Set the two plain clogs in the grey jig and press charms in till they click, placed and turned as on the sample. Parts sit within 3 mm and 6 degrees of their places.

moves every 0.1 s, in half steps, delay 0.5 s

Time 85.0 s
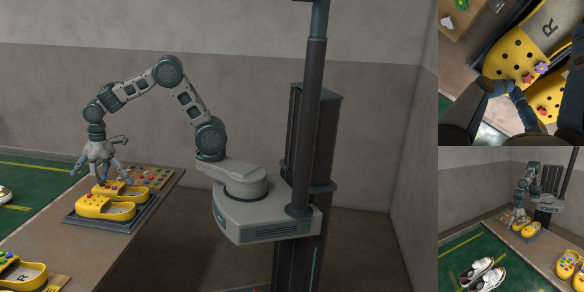C522 R392665566499600500476500403000t500494657i612500648m500508657r386500646e455566570

R507476548500494500500t500497498i509500494m500499497r492500495
R513478580500488500500t500487500i516500489m500510499r486500491
R514490604500482500500t500485501i517500488m500514501r486500490
R516502615500480500500i513500490r486500490
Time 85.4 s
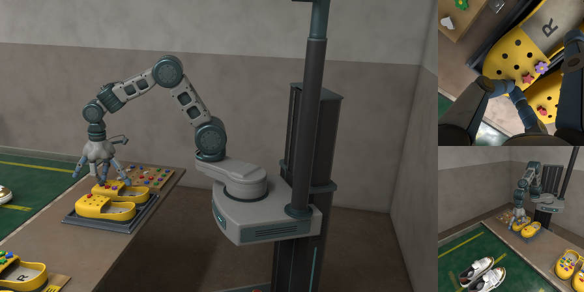C522 R392665566500600500476500403000t500494657i604500653m500508657r394500652e455566570

R517510618500480500500m500507501r490500492
R514530597500482500500m500503500e501518553
R510562559500486500500
R505572525502492501500
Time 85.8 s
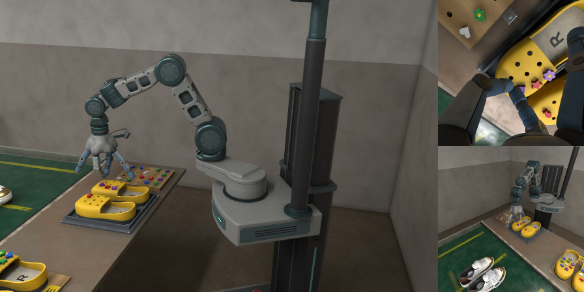C522 R394661578500600500483500401006t500487656i614500646m500512656r388500648e459565576

R501556506
R500530500
R500512500
hold
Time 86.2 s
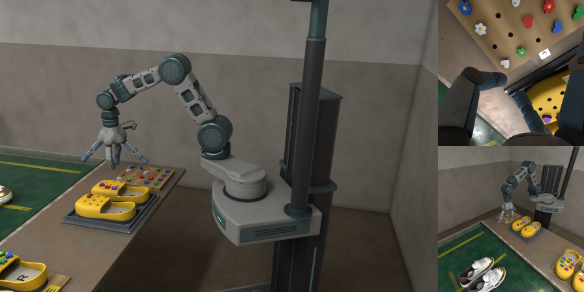C522 R397664598501600499495499400024t500478658i623500639m500521658r377500639e460567585

R499500497500500500500
hold
R500504500
R500512500
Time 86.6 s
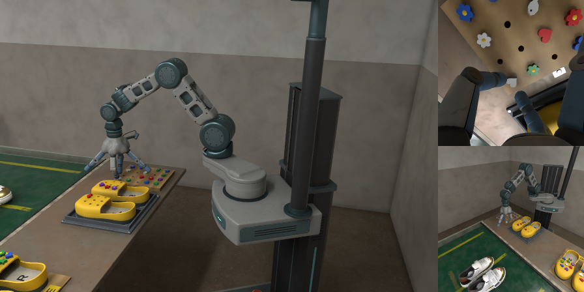C522 R398676602500600500499500400025t500478658i624500638m500522657r376500638e456571588

R500516500
R501516498
R501510498
R500504500
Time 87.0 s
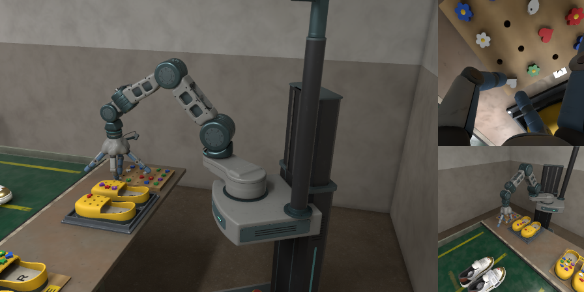C522 R397676601500600500499500400025t500478658i624500638m500522657r376500638e456571588

hold
Rt500505500m500495500
hold
Rt500505500
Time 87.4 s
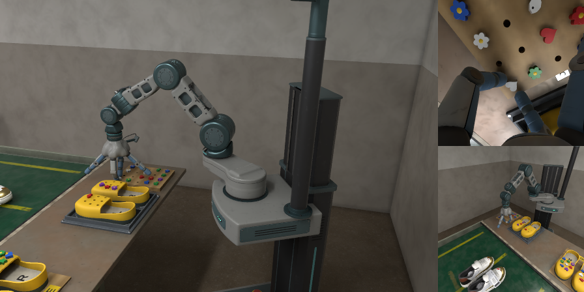C522 R398679601500600500499500400025t500478658i624500638m500522657r376500638e455572588

Rt500505500m500495500
Rt500502499m500497499r501500501
Ri498500501r502500502
Ri498500502r503500502
R500502500i497500503r503500502
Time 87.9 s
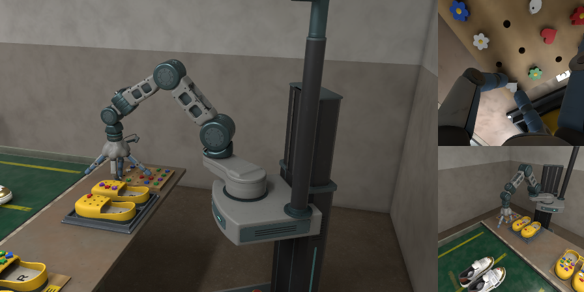C522 R398679602500600500499500400019t500481658i624500638m500519657r376500638e455572588

R500500500i496500504r502500502
Ri497500502r504500503
Ri499500500
hold
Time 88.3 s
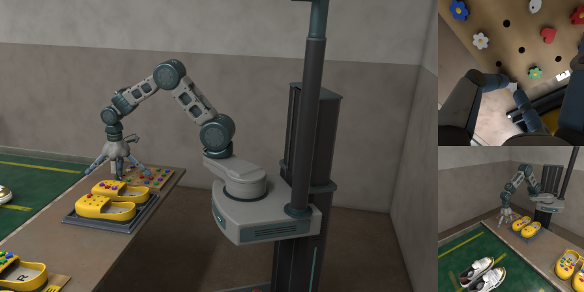C522 R398679601500600500499500400016t500482658i623500639m500518658r377500639e455572588

hold
hold
R500498500
R500494500
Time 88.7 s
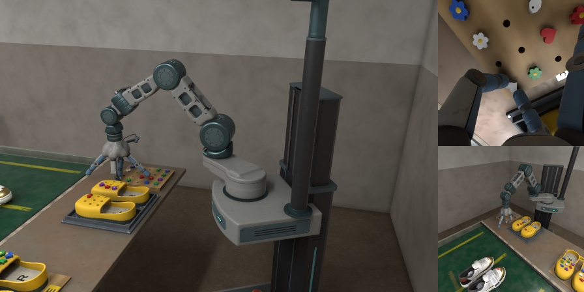C522 R398679601500600500499500400017t500482658i619500642m500518658r381500642e455572588

R500492500
R500492500
R500488500
R500476500
R499460497
R499434487500502500500
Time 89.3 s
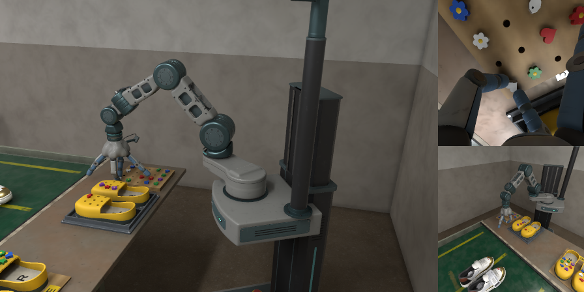C522 R397678601500600500499500400017t500482658i620500642m500518658r383500644e455572588

R497418472500506500500
R494436432500510500500
R493468393498512499500
R490492372499514497500
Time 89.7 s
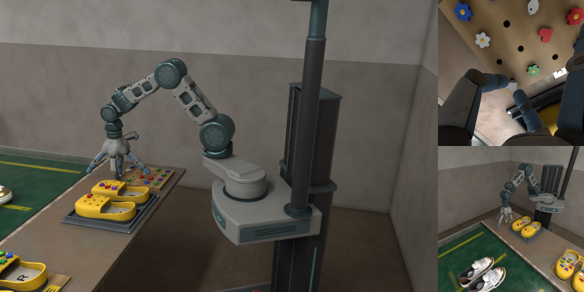C522 R397674601500600500499500400017t500482658i620500642m500518658r383500644e457570587

R488498371501516498500
R488500371500516500500
R490502372498514499500
R491504382498512499500e484506451
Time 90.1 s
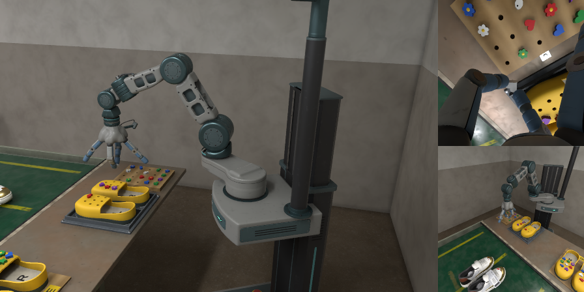C522 R397661595499600500495500400017t500482658i620500642m500518658r383500644e461565583

R492508397500510500500
R496518436
R499526473
R499520497
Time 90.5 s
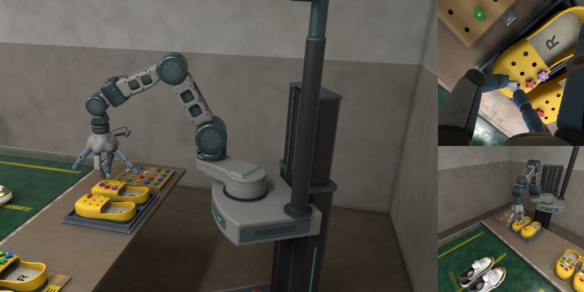C522 R394660567500600500484501401017t500482658i620500642m500518658r383500644e459563570

hold
hold
R503500502500502500500
R505500503
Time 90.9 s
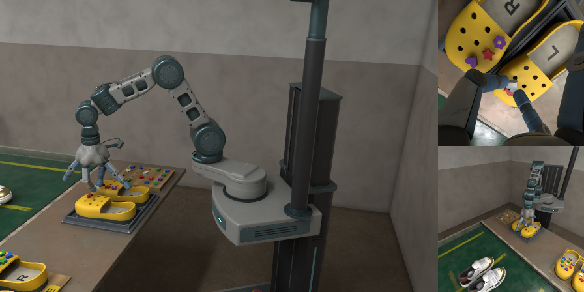C522 R393662546500600501477501403017t500482658i620500642m500518658r383500644e456565561

R503500502
R500502500
R500506500
R500506500
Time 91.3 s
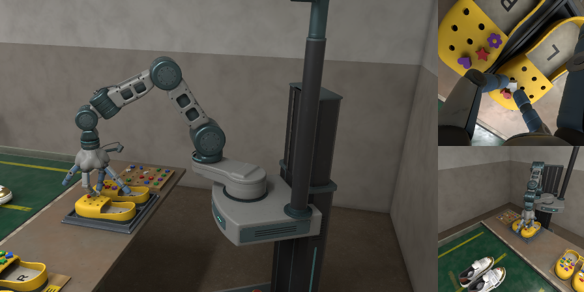C522 R393664546500600500477500403017t500482658i620500642m500518658r383500644e455565560

R500506500
R500506500m500498499
Rt500501500m500499500
Rt500499500m500501500
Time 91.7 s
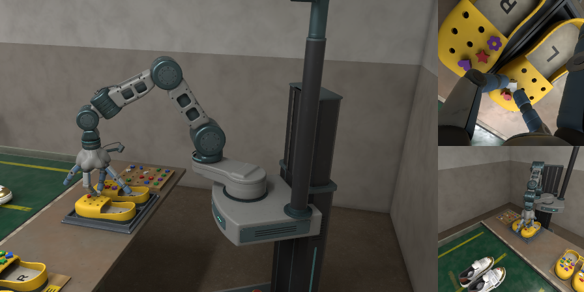C522 R394665546501600500476500403017t500482658i620500642m500518658r383500644e455565561

Rt500498500m500502500
Rt500498500
hold
Ri502500498r497500498
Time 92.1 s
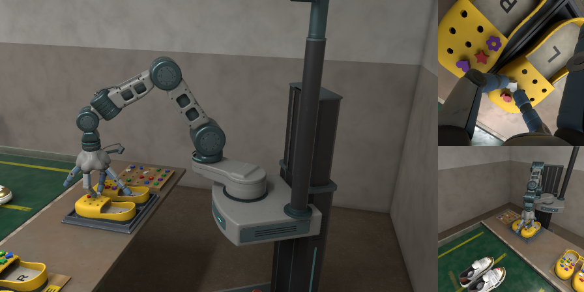C522 R394666546500600500476500403017t500482658i620500642m500518658r383500644e454566560

R500496500i503500497r495500496
R500492500t500498500i503500497m500502500r495500496
R503490499r496500497
R506490499i502500498r497500498
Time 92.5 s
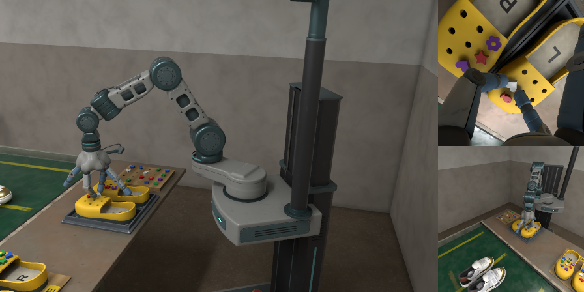C522 R394666546501600500476500403021t500480658i620500642m500520658r383500644e454566560

R506492499
Rr499500499
hold
hold
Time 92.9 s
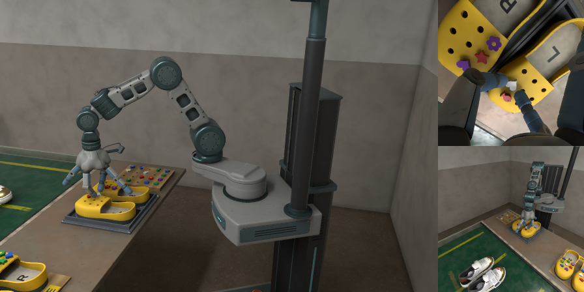C522 R394665546501600500476500403023t500479658i623500639m500521658r378500640e455565561

Rt500506500m500494500
hold
Rt500506500m500494500
Rt500506500m500494500
Rt500506500m500494500
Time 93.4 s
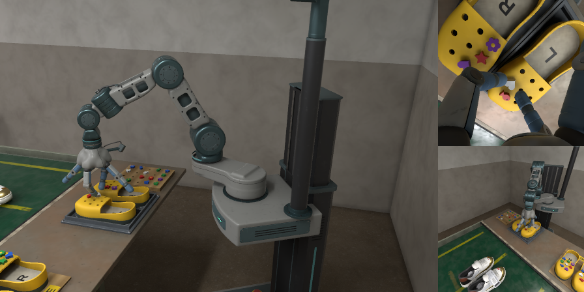C522 R394664546500600500476500403025t500478658i624500638m500522658r376500638e456565561

Rt500506500m500494500
Rt500506499m500494499
Rt500505499m500494499
R500502500t500503499i499500501m500495498
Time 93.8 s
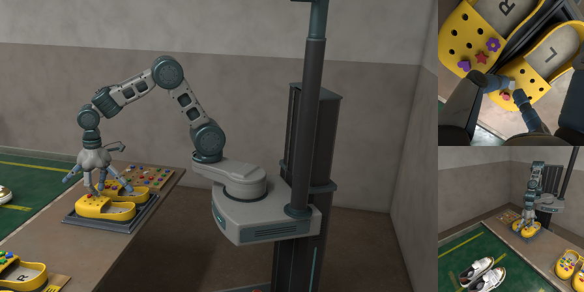C522 R394664546501600500476500403011t500485658i624500638m500516658r376500638e456565561

R499506502t500506497i495500504m500491495r503500502
R499510502t500504498i493500506m500494497r505500505
R500514500i493500506r506500505
R500518500t500504498i494500505m500493497r507500505
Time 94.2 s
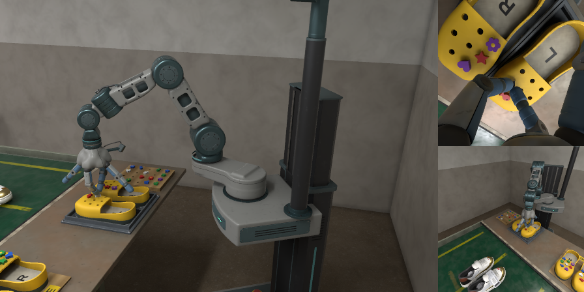C522 R394664546501600500476500403000t500492658i624500638m500510658r376500638e456565561

R500524500t500507496i493500505m500489494r506500505
R500526500t500508495i493500505m500488493r507500505
Rt500508496i493500505r507500505
Ri493500505r507500505
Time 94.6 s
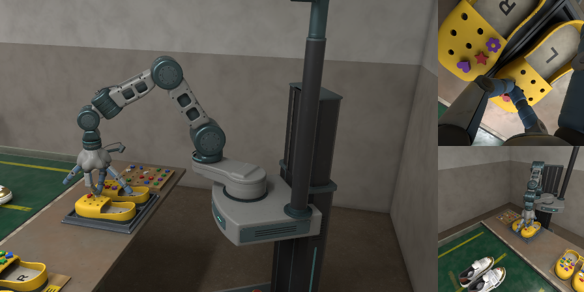C522 R394665546500600500476500403000t500493657i619500642m500508657r379500641e456565561

Ri493500504r507500505
Ri494500503r507500504
R500514500i496500502r504500502
R500498500i495500503
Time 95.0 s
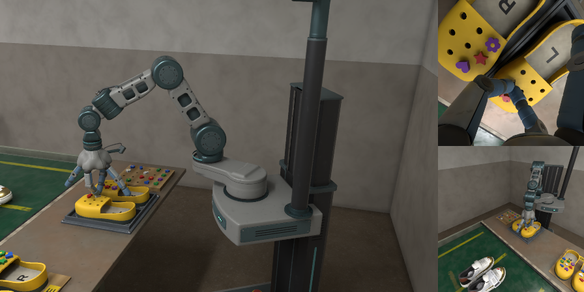C522 R394665546500600500476500403000t500493656i611500649m500508656r388500648e455565561

R514484516498508499500t500505497i498500501m500490495r497500498
R536474544500524500500t500497499i509500495m500500498r490500494
R559476574500542500500t500488500i518500488m500510500r486500490
R573490590500558500500t500485501i519500487m500514501r483500487
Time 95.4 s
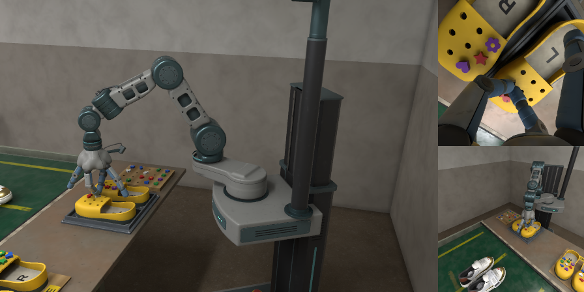C522 R394665546500600500476500403000t500494657i603500653m500508657r396500653e455565561

R582498598500568500500i514500489
R586500603500574500500i508500493
R586500603499578497500
R585502605499578497500i502500498
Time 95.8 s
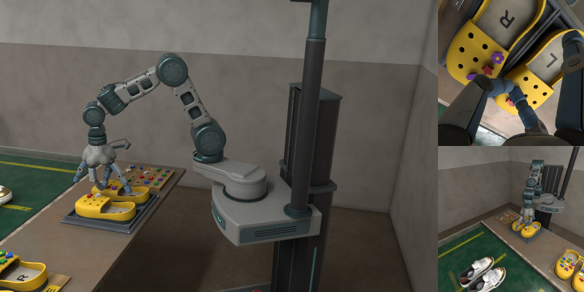C522 R401661554500600500460500408001t500490656i609500650m500509656r388500648e463562566

R585502605501574498500e572492537
R586502603501570498500
R574522588501560498500
R551558561500546500500
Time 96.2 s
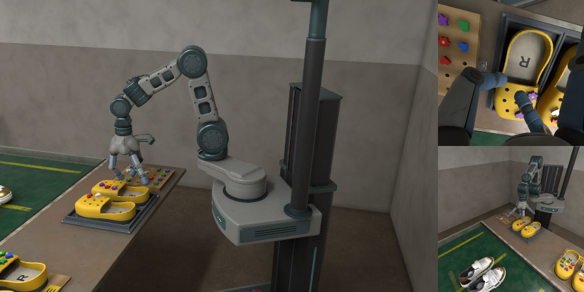C522 R419661576500600500419500442024t500478658i623500639m500521658r376500639e480557575

R527574532501528498500
R510560514501512498500
R502536501
R500516500
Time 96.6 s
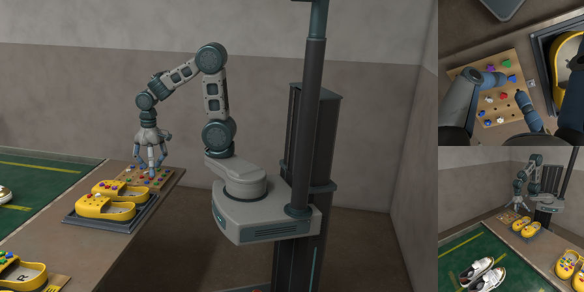C522 R435662595500600500401500485025t500478658i624500639m500522658r376500638e491556581

R500504500
hold
hold
R500506500
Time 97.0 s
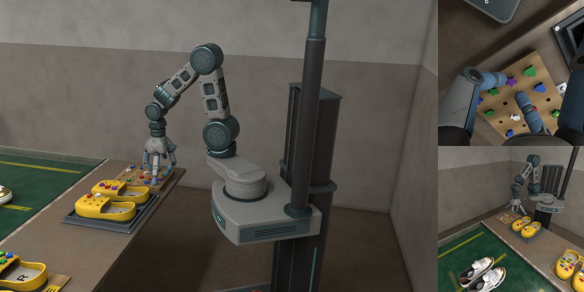C522 R440675601501600500400501502025t500478658i624500639m500522658r376500638e486558585

R502514501
R502516501
R500514500
hold
hold
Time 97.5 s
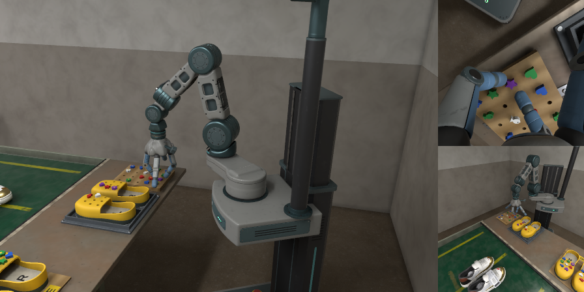C522 R440676601500600500400500502025t500478658i624500639m500522658r376500638e486558585

Rt500505500m500495500
hold
Rt500505500m500495500
Rt500505500
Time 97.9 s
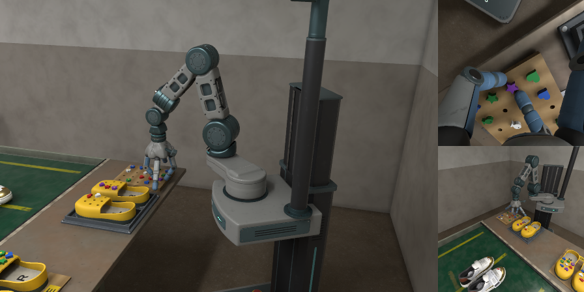C522 R440679602501600500400501502025t500478658i624500639m500521657r376500638e483558586

Rt500502499m500497499r501500501
Ri498500501m500497498r502500502
Ri498500502
R500500500i497500503r502500502
Ri496500504r502500502
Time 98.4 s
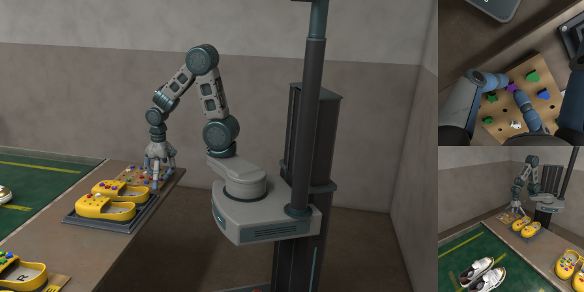C522 R440679601500600500400500502018t500482658i624500639m500518658r376500638e483558586

R500498500
Ri499500500
hold
hold
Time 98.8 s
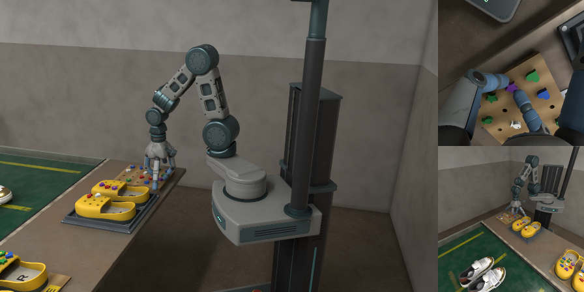C522 R440679601500600500400500502017t500482657i622500640m500518657r378500640e483558586

hold
R498498499
R498494499
R500492500
R500492500
R500488500
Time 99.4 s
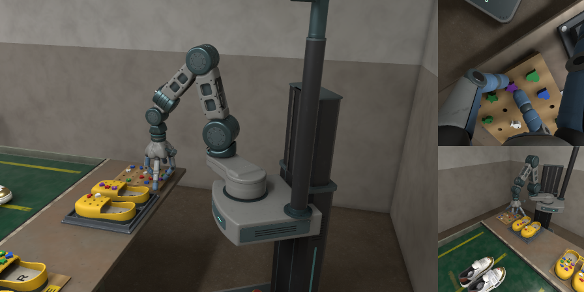C522 R440679601501600500400501502017t500482657i620500642m500518657r380500641e484558586

R500474500
R499456497
R488430485500496500500
R472414465500492500500
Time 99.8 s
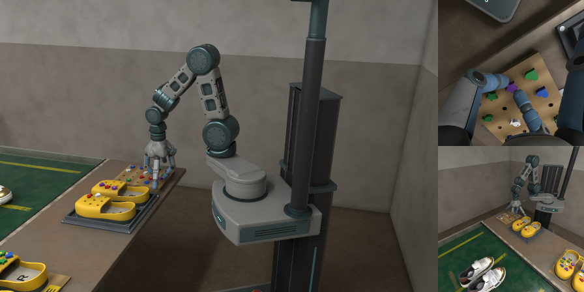C522 R440677601501600500400501502017t500482657i620500642m500518657r380500641e485558586

R448438433500486500500
R428476406498482499500
R414498390498480499500
R415500385500480500500
